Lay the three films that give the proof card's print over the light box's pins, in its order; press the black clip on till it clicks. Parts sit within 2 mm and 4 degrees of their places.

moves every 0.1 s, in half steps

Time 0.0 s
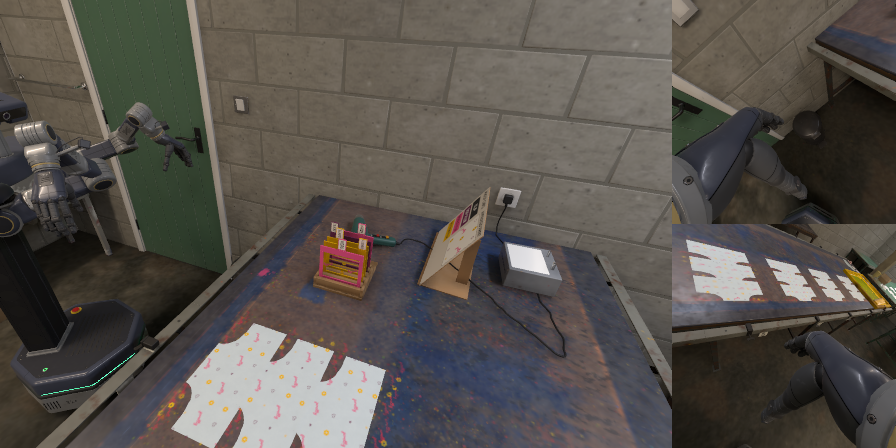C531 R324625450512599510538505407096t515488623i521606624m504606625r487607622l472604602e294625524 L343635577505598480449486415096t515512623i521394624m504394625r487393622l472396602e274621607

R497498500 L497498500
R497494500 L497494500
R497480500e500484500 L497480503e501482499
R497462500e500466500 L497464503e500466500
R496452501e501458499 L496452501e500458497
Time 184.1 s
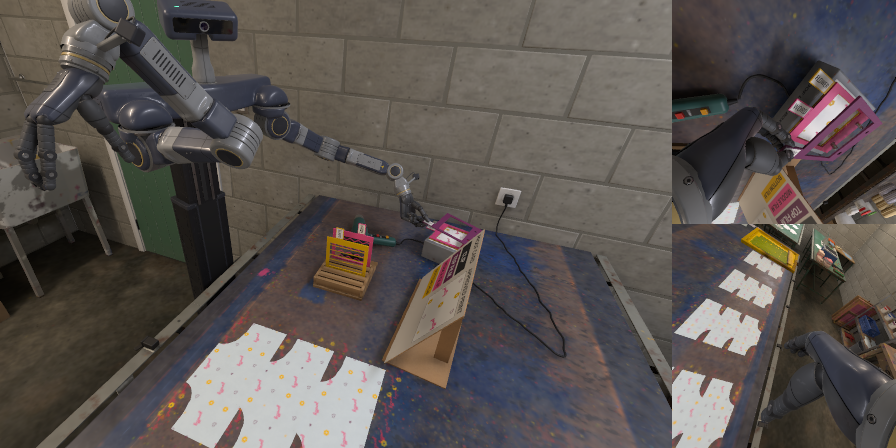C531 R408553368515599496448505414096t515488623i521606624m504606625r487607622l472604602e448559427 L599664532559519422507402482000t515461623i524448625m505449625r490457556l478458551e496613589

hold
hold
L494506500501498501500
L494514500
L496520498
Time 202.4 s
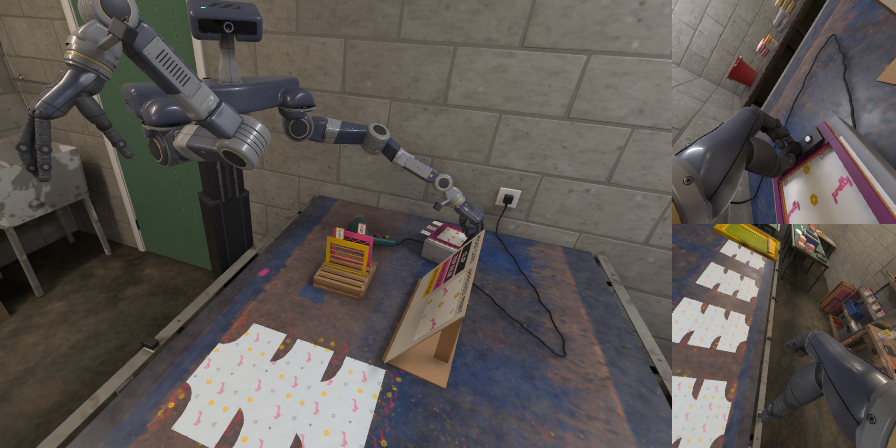C531 R404553374514599494436505424096t515488623i521606624m504606625r487607622l472604602e452559426 L639668515528596505426518565013t515468624i524439626m506439626r490457556l478458551e541591559

L493500498t500505500i500496500m500496500
Li500494500m500495500r500502503l500501501
Lt500503500m500496500r500503504l500502505
Lt500502500m500497500r500502507l500501504
R496500501 Ll500501503
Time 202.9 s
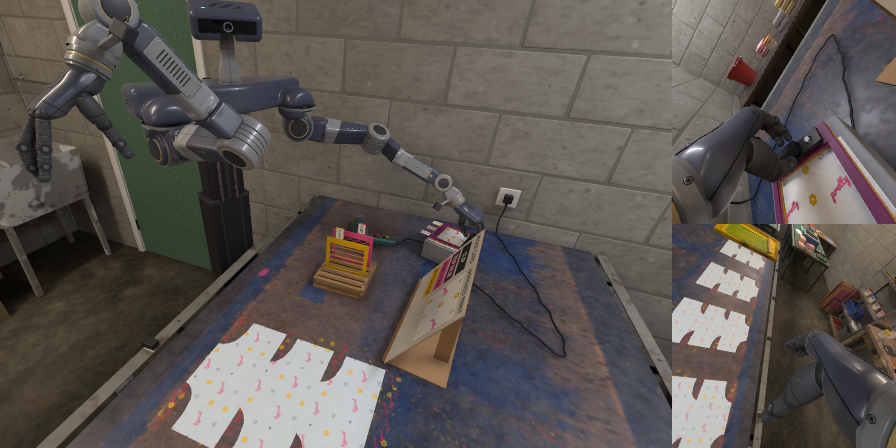C531 R404553374514599494436504424096t515488623i521606624m504606625r487607622l472604602e452559426 L639668515528596505426518565025t515473624i524433626m506433625r490460560l478460555e542591559

Lr500500504l500500502
Le499512499
Lr500500502e494522502
Lr500500502l501500502e496526501
Le493526501
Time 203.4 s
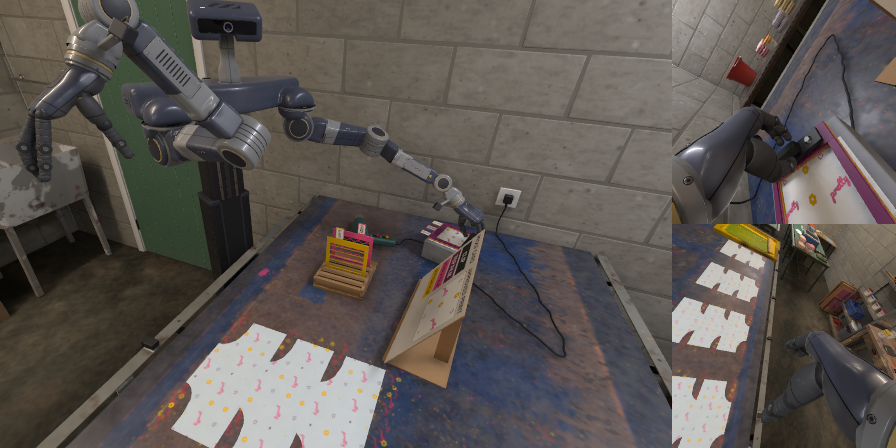C531 R404553374514599494436505424096t515488623i521606624m504606625r487607622l472604602e452559426 L639668515528596505426518565026t515473624i524432626m506433625r490460565l478460557e540595560

Le492528499
Ll500500501e495528497
Le493528495
Le492528494
Le492528491
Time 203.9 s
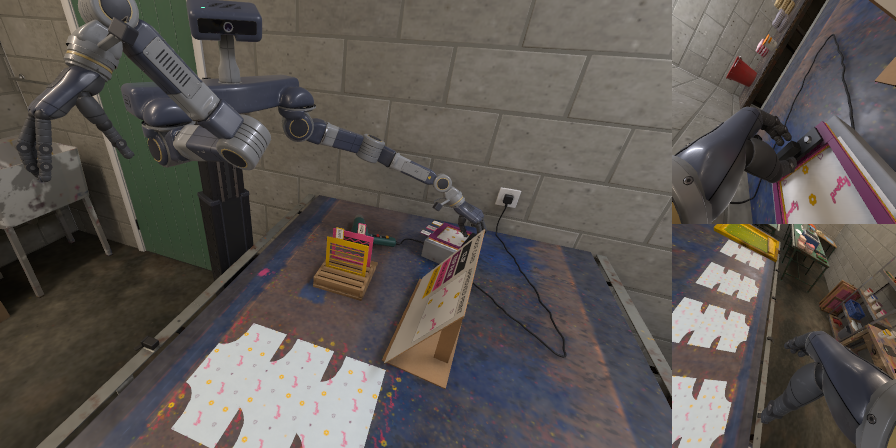C531 R404553374514599494436505424096t515488623i521606624m504606625r487607622l472604602e452559426 L639668515528596505426518565026t515473624i524432626m506433625r490460566l479460559e538602561

Le491528490
Le492526488
Le492526485
Le493526483
Le493524483
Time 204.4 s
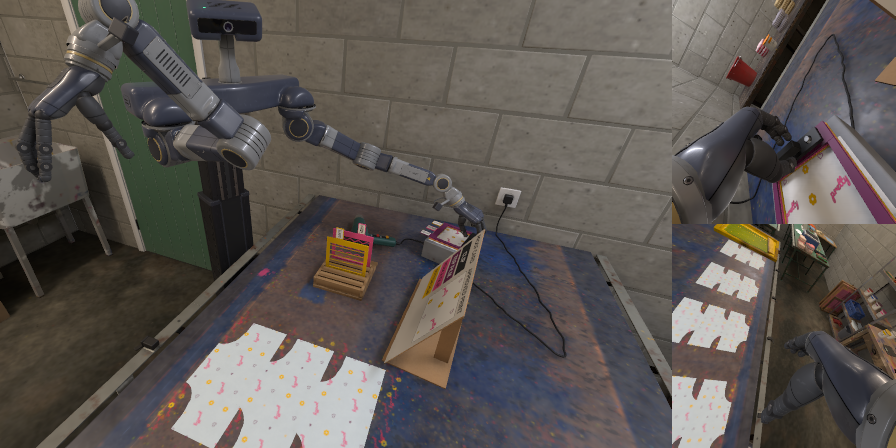C531 R404553374514599494436505424096t515488623i521606624m504606625r487607622l472604602e452559426 L639668515528596505426518565026t515473624i524432626m506433625r490460566l479460559e535610558

Le493524480
L497496500e493522477
Le494520476
Le494518476
Le494516476
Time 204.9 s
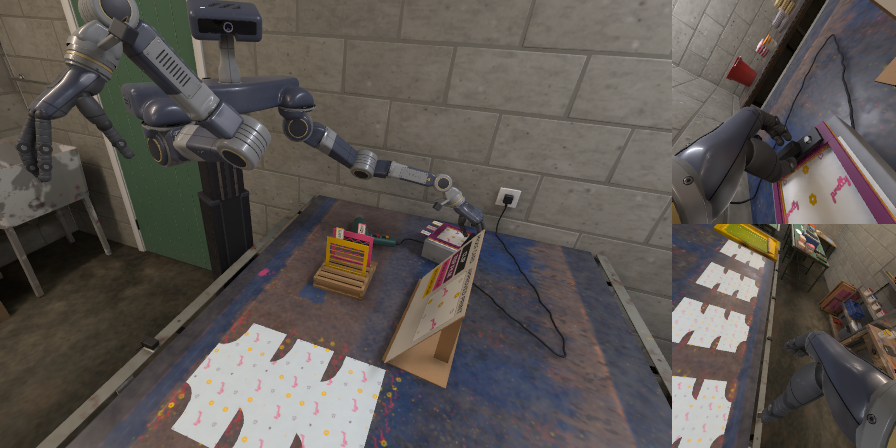C531 R404553374514599494436505424096t515488623i521606624m504606625r487607622l472604602e452559426 L639668515528596505426518565026t515473624i524432626m506433625r490460566l479460559e533616553

Le495514473
L497496500e496512471
L496478501
L493452501
L478438514498498504500
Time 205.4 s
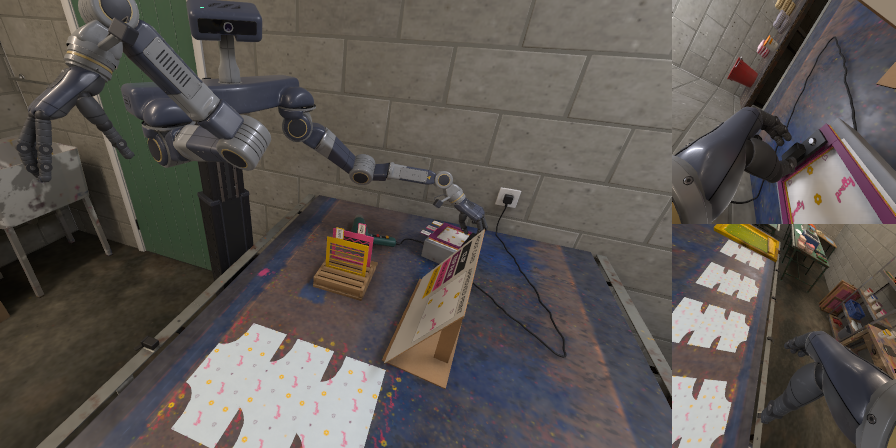C531 R404553374514599494436505424096t515488623i521606624m504606625r487607622l472604602e452559426 L639664515528596505426518565026t515473624i524432626m506433625r490460566l479460559e531619550

L454440527495496510500
L435448539492494512500
L422456545489492515500
L418460549489490518500
L415462549489492518500
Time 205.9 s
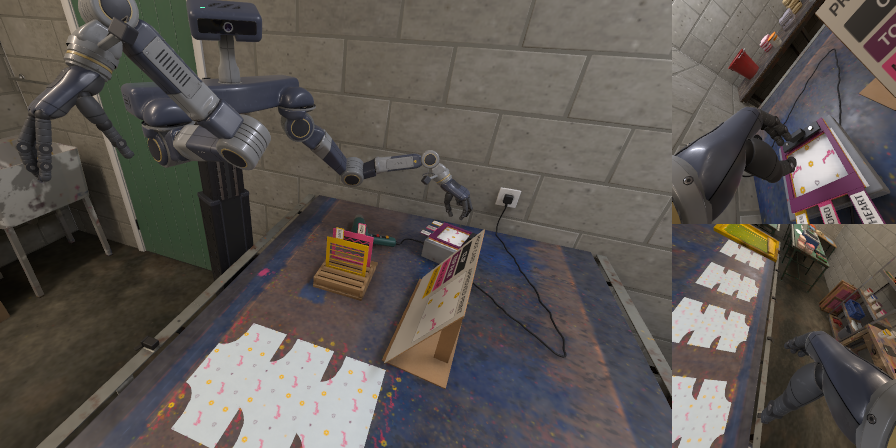C531 R404553374514599494436505424096t515488623i521606624m504606625r487607622l472604602e452559426 L623651524518598500421515560026t515473624i524432626m506433625r490460566l479460559e522627561

L416462547489492518500
L416462547490492519500
L416462550490492519500
L416462550488492519500
L415460549488492519500
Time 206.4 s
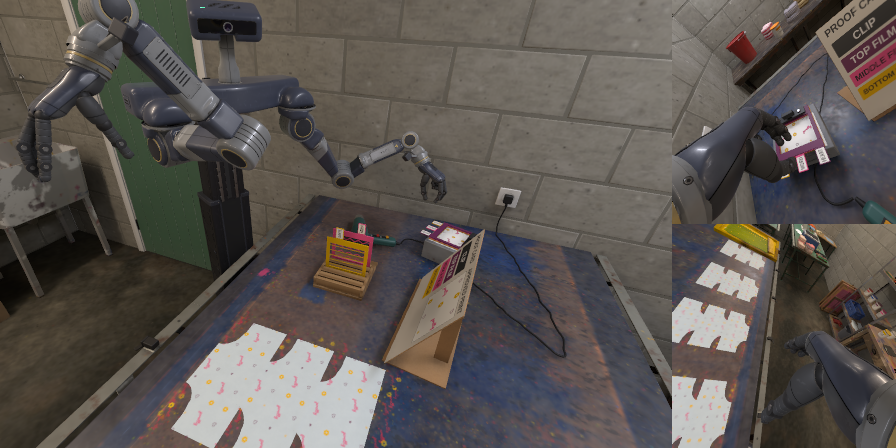C531 R404553374514599494436505424096t515488623i521606624m504606625r487607622l472604602e452559426 L600641537503600491414507551026t515473624i524432626m506433625r490460566l479460559e512633568

L416462547489492518500
L419462548489494518500
L421464546489494518500
L435470539492494515500
L453478526494496511500
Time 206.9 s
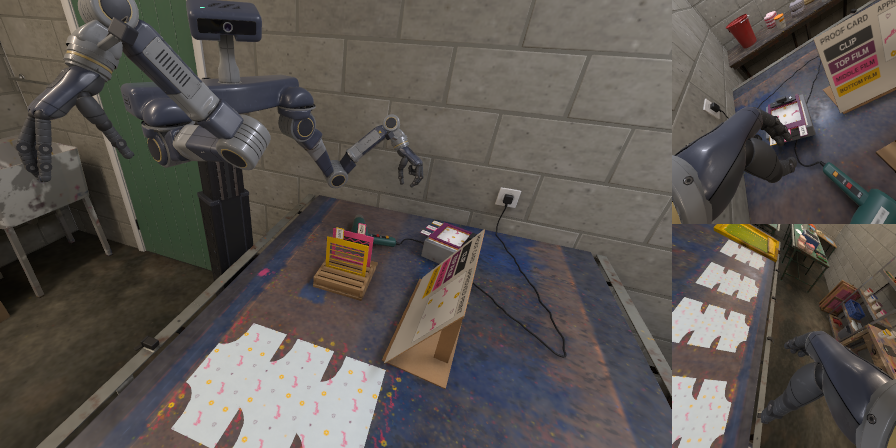C531 R404553374514599494436505424096t515488623i521606624m504606625r487607622l472604602e452559426 L577630551489597480410499543026t515473624i524432626m506433625r490460566l479460559e506634573

L472488514
hold
hold
L497498500
hold
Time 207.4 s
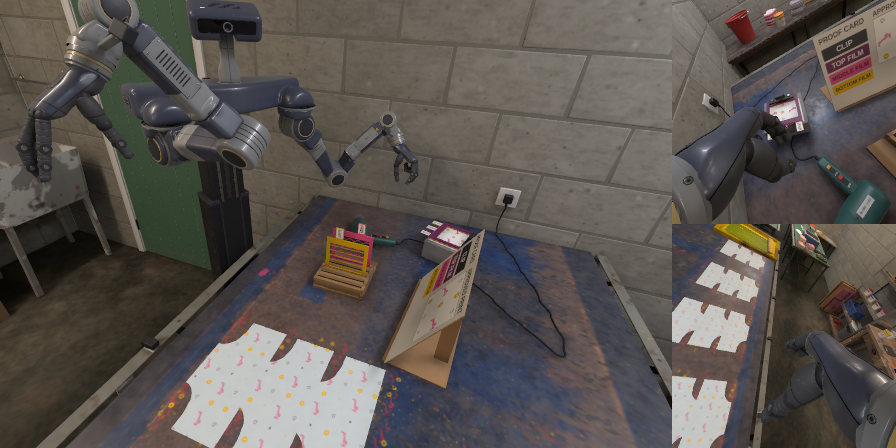C531 R404553374514599494436505424096t515488623i521606624m504606625r487607622l472604602e452559426 L573629552487597478410497543026t515473624i524432626m506433625r490460566l479460559e505634574

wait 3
L497498500
Lt509496501i501491501m500497501
Lt535480494i502467498m500482504r500502510l500501503
Lt549461480i503441485m500450500r497482544l498496525
Lt542445464i502440476m499432487r493433552l489467544
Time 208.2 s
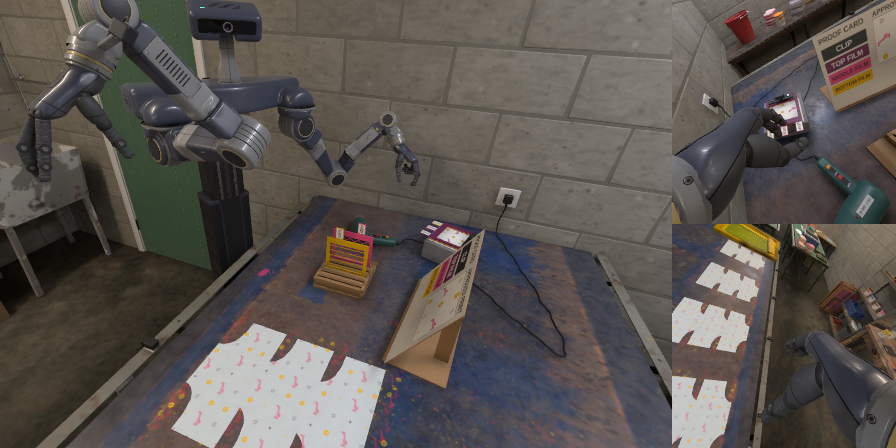C531 R404553374514599494436505424096t515488623i521606624m504606625r487607622l472604602e452559426 L573629552486597478410497543039t557449615i526389620m506401630r489457594l476462573e505634574

Lt509440455i500459477m498440479r492399523l485429532
Lt491455464m498466481r495416495l485421503
Lt490477481i500492492l487447483
Lt494492493i501495494m500491491r500490492l496479485
Lt497498500m500493493r500493493l498494494
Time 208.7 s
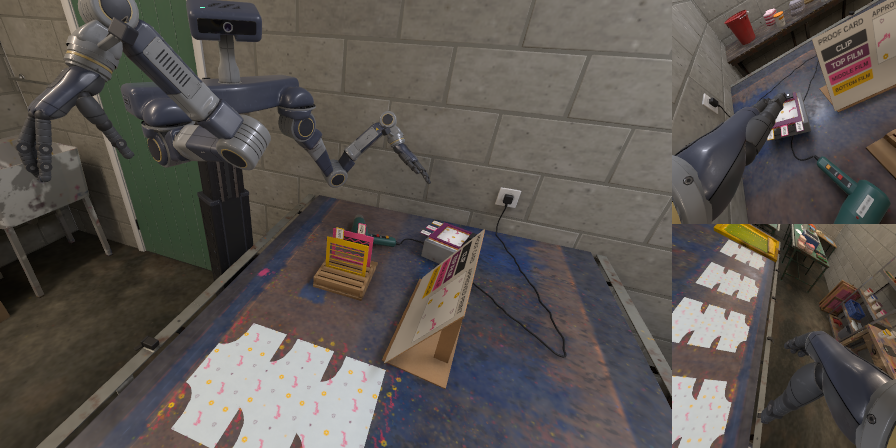C531 R404553374514599494436505424096t515488623i521606624m504606625r487607622l472604602e452559426 L573629552487597478410497543027t559397573i527358598m504351606r482361604l461378587e505634574

R496508501e500508500 L497506500r500494493e504508496
R496522501e500524500 L497520500e504522496
R497538500e500538500 L497536500t497499501l500499499e501536499
R497548500e503548500 L497546500t500500501l499499498e499544499
R497552500e503552500 L497550500e497546497
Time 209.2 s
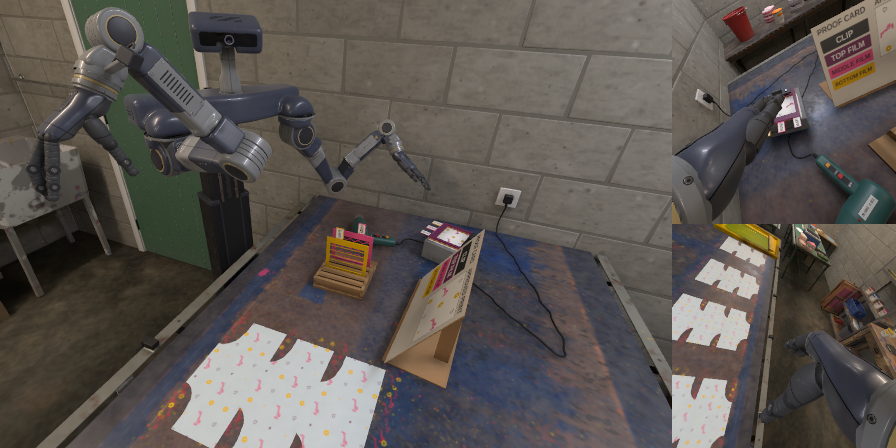C531 R404562374514599494436505424096t515488623i521606624m504606625r487607622l472604602e452567426 L573638552486597478410497543029t555396574i527357597m505347602r482355597l460377585e505642573

R497546500e501546499 L496544501t499500500e499542499
R496540501e500540500 L496538501t501500500l500499499e501538499
R496530501e497532500 L496530501500500500500e507534502
R496514501e497518500 L497514500t501500500l500499499e508522503
Ll500499498
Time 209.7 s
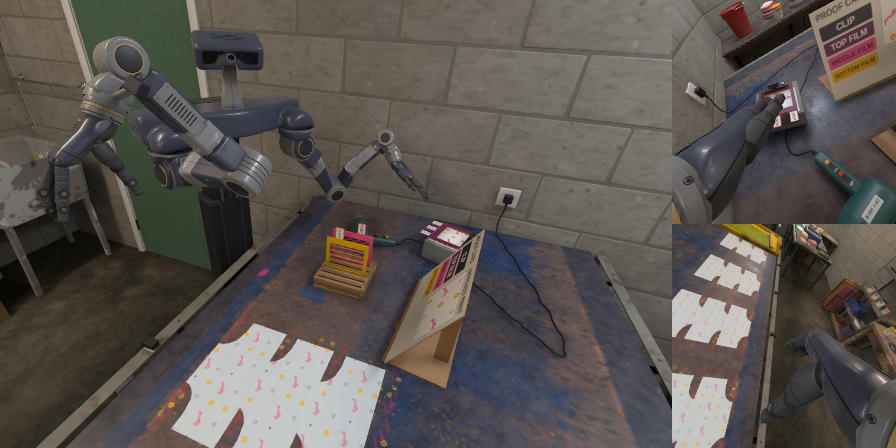C531 R404570374514599494436504424096t515488623i521606624m504606625r487607622l472604602e452576426 L573646552486597478410497543029t556396574i527357597m505347602r482355597l460377585e505652573

L499498501500500500500
Lt501500500
L497500500l500499499
L497500500t499500500
L497520503500502497500
L495548507502504496500l500498498
